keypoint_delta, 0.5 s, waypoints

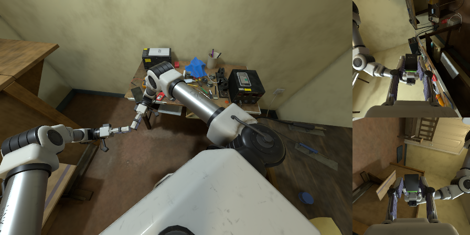R -244 613 325, -34 23 -91, 14 -95 -30, 41. L -280 613 306, 98 8 20, -14 94 30, 33. Camera 739, 0 84 54, 100 0 0

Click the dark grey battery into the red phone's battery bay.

R511498508500510503499496498 L500500500505469490496530509
